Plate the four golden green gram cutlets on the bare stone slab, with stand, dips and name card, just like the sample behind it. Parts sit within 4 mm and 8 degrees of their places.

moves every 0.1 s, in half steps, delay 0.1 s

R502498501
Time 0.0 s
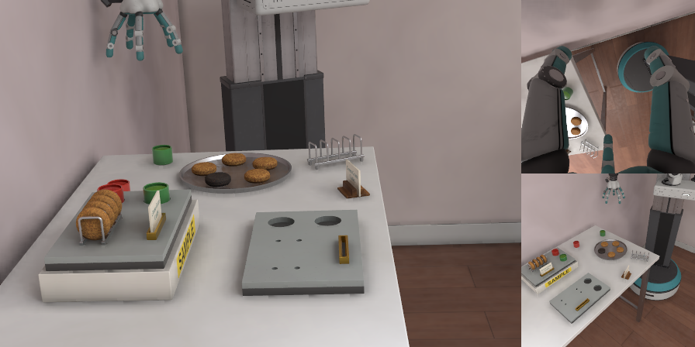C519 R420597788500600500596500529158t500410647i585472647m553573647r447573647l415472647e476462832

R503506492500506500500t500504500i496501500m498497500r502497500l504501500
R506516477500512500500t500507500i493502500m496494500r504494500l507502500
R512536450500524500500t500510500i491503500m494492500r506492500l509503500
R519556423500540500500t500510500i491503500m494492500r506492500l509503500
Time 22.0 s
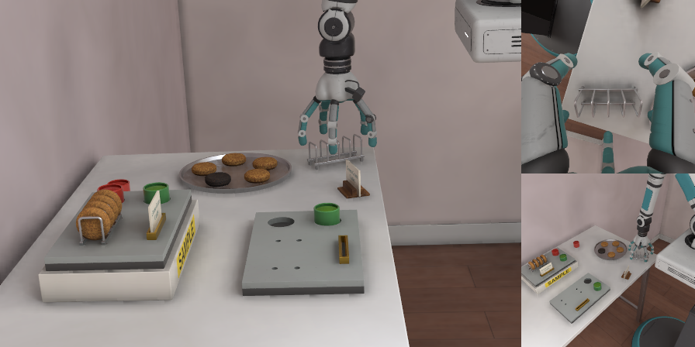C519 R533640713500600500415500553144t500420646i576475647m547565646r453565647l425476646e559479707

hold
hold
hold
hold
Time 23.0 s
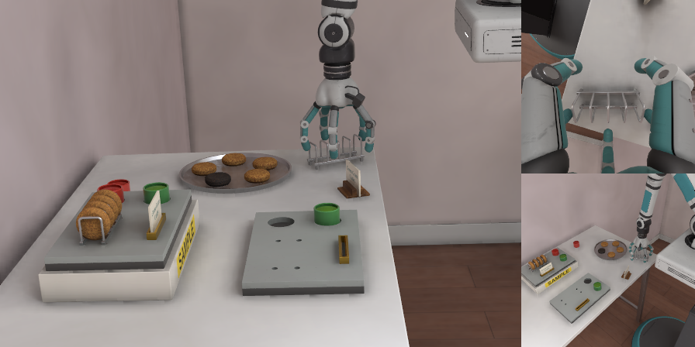C519 R533642713500600500415500553124t500431646i567478647m541557646r458557647l433478646e558481708

Rt500495500i496501500m497496500r502497500l505501500
Rt500500501i490503500m493491500r506492500l510503500
Rt500505501i485505500m490487500r509488500l515505500
Rt500508501
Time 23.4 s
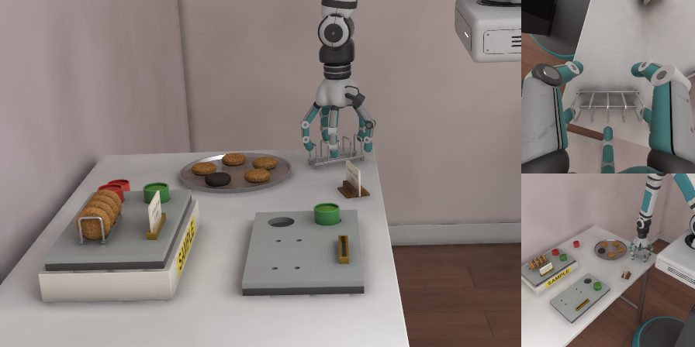C519 R533642713500600500415500553117t500431647i561480647m538552646r462552647l437479646e558481708

Rt500501499i507498500m501503500r497505500l499501500
Rt500498499i511496500m504507500l494500500
Rm504508500l493500500
Rm503505500l496500500
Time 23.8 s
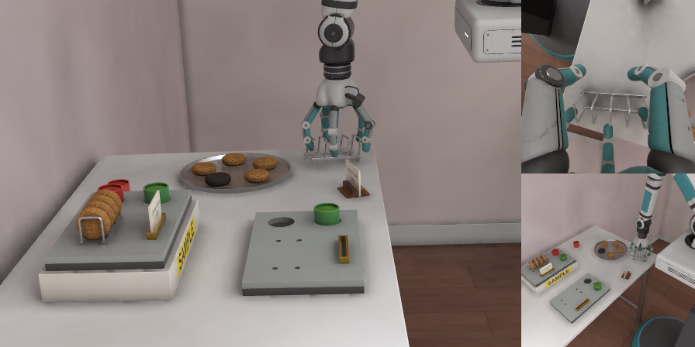C519 R533643713500600500415500553110t500435647i558481647m538551647r464550647l440480647e558481708

Rm501503500l499500500
Rm500501500l501500500
R502494501m499498500
R502486501
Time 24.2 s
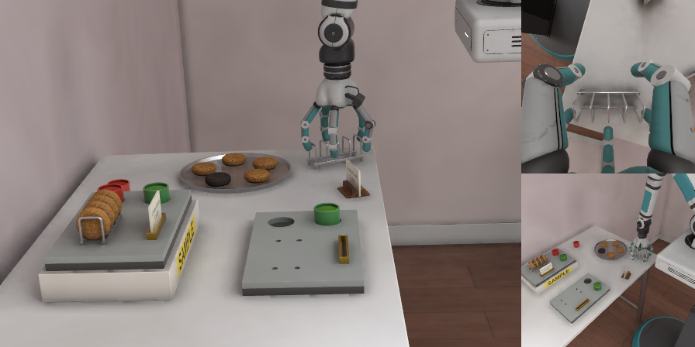C519 R533642713500600500415500553117t500435647i562480647m540556647r462553647l436480647e558481708

R502472494500498500500l501500500
R499458484500496500500m498498500
R495450465500492500500m498498500
R491448443500486500500m498498500l502501500
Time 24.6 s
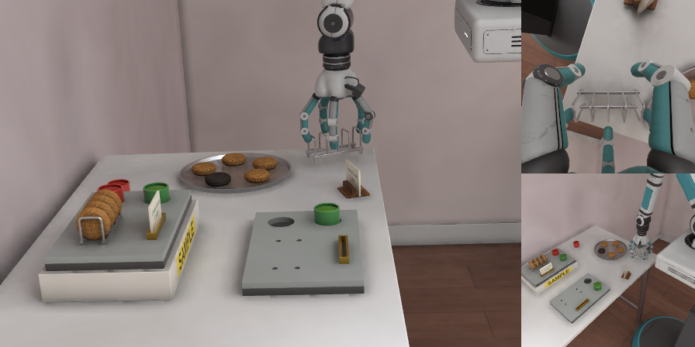C519 R533636711500600500414500552116t500435647i562480647m540554647r462553647l437479647e561477705

R486452422500480500500m498498500
R479460403500476500500
R480468391498474499500m498498500
R478472388498472499500
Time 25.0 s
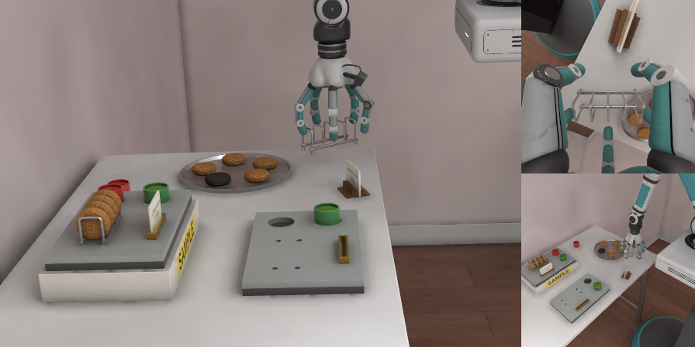C519 R529626693500600501407500538116t500435647i562480647m539554646r462553647l437479647e568470694

R478476388497472501500m498498500
R479484386499472502500l503501500
R478490385500472500500m498497500
R478496385498470499500
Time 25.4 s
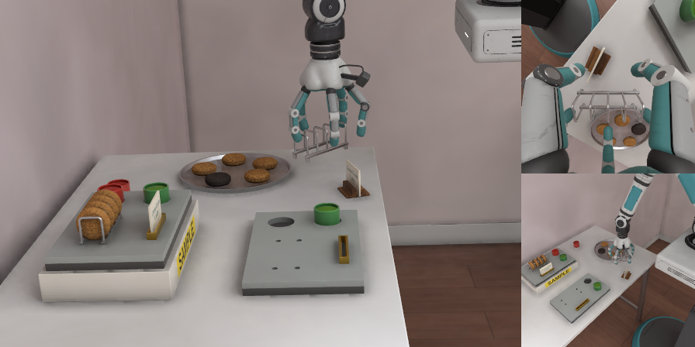C519 R524622668500600501402500517115t500435647i562480647m539554646r462553647l437479647e570469680

R478500385497470501500l503502500
R478504385497472501500m497498500
R478504385497472501500
R476504386497472501500
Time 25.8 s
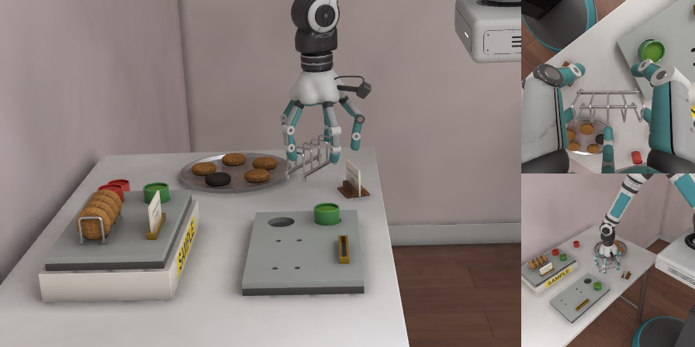C519 R518623642500600501400500496115t500435647i562480647m539553646r462553647l437479646e568474667

R478502385498470499500l503502500
R479502386500470500500
R479504386499472502500m497498501
R478508388497472501500l503503500
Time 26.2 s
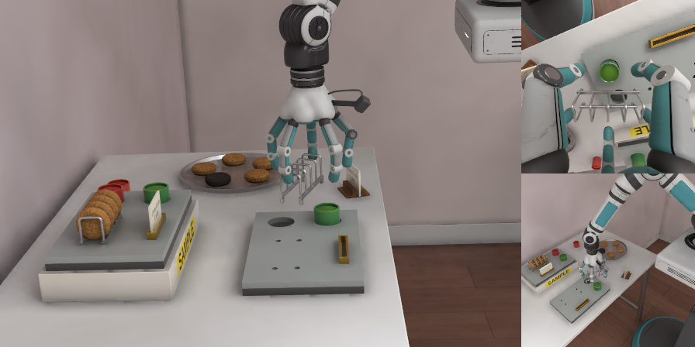C519 R513624617500600501403501474115t500434647i562480647m539553646r462553647l437479646e566481655

R477514389497472501500
R479520393499472502500
R483524405499476502500m496497500
R487526423497482501500
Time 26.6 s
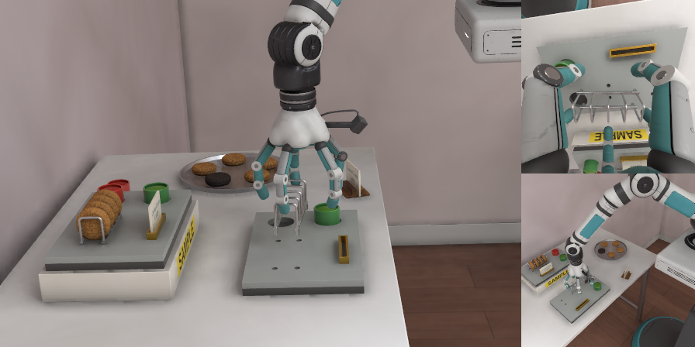C519 R508628593500600501411501455116t500434647i562480647m539554647r462553647l437480646e564493643

R490522447497488501500
R496516471499492502500
R499508487499496502500
hold
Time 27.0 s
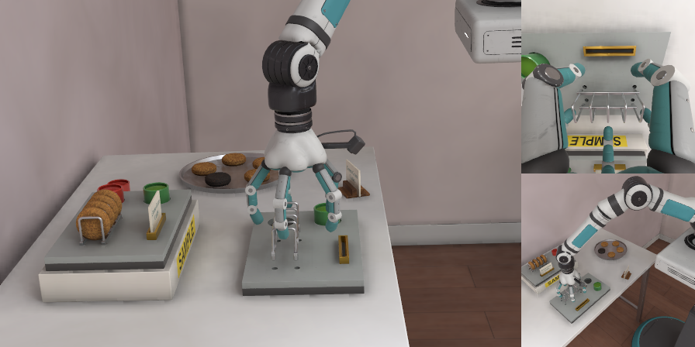C519 R506633583500600501415501447115t500434647i562480647m539554647r462553647l437480646e563504636

Rm497496500l504501501
hold
hold
R502496501
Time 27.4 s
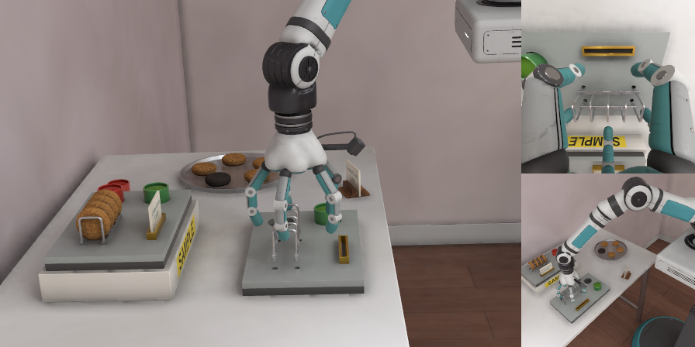C519 R506633582500600500415500447115t500434647i562480647m539553647r462553647l437479647e563504636

hold
Rl504503500
hold
hold
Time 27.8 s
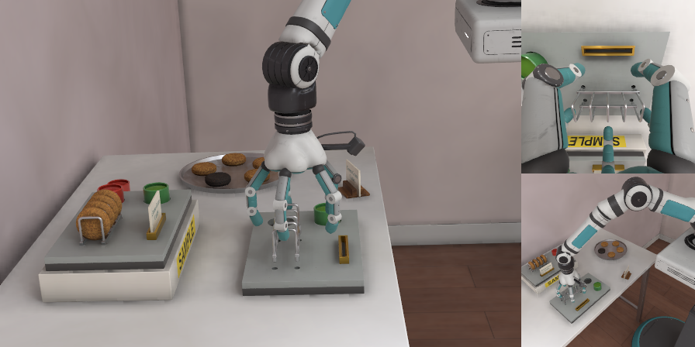C519 R506633582500600500415500447115t500434647i562480647m539553647r462553647l437479647e563504636

Rl505503500
Rm496498500
R502502501m496498499l505503499
R502506501
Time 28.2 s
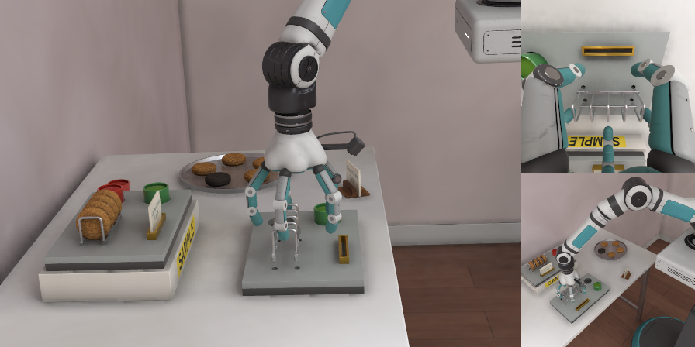C519 R506633582500600500415500447115t500434647i562480647m539553647r462553647l438480647e563504636

R503514502
R503522502m496497500l504502500
R503522502
R502514501
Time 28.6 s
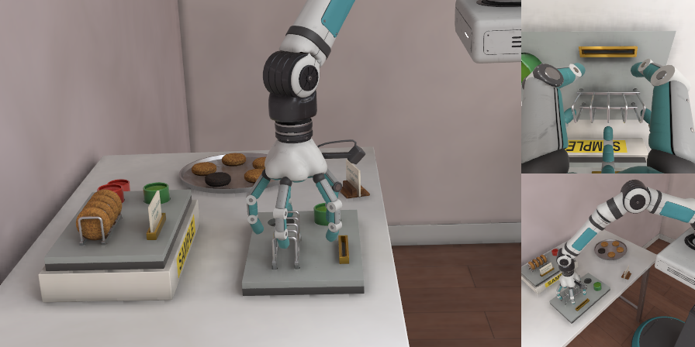C519 R506638582500600500415500447115t500434647i562480647m539554646r462553647l438480646e562507635

R502506501m496496501l503502501
hold
R503498502
Rm498497501
Rl502502500
hold
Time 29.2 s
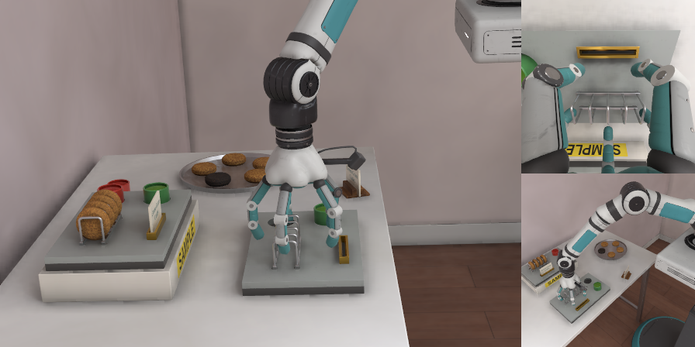C519 R506639582500600500415500447114t500434647i562480647m537552647r462553647l438480647e561508635

Rt500497500i503499500m500501500r498502500l499501500
Rt500494500i506498500m503504500r496505500l495499500
Rt500491500i509497500m506509500r494508500l490498500
Rt500490500i510497500m508511500r493509500l487496500
Rl491496500
Rt500496500
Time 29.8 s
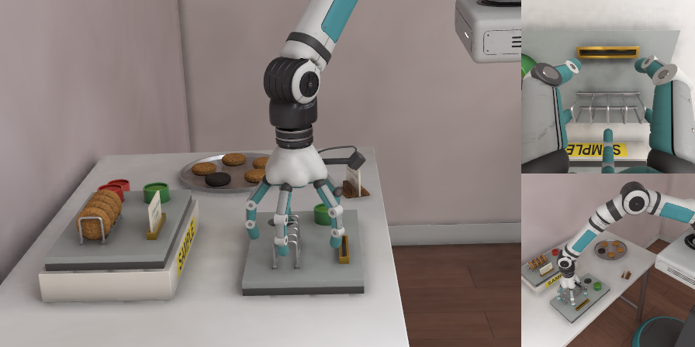C519 R506639582500600500415500447133t500425647i571477647m543560647r456561647l429478647e561508635

hold
hold
hold
hold
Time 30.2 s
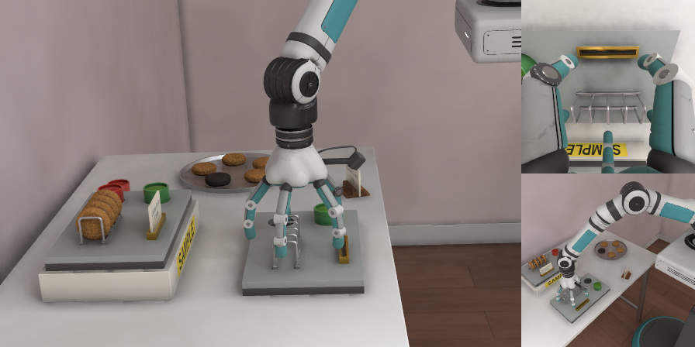C519 R506639582500600500415500447142t500421647i574476647m546564647r454564647l425476647e561508635

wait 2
R502484501t500504500i498501500m499499500r501499500l502500500
R502468504500498500500t500507500i494502500m497496500r503496500l505502500
R508452520t500510500i491503500m496493500r505493500l508503500
R516448540500496500500t500509500i490503500m494492500r506492500l510503500
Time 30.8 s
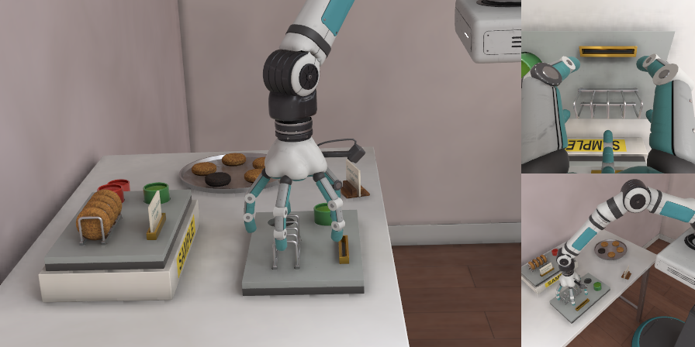C519 R506635583500600500416500446134t500426647i571477647m544562647r455561647l428477647e562506635

R526460571500494500500t500507500i490503500m494491500r506491500l510503500
R534478599500490500500t500505500i489503500m494491500r506491500l511503500
R540492618500488500500t500504500i489504500m494491500r507491500l511503500
R541498623500488500500t500505500i489504500m494491500r507491500l511504500
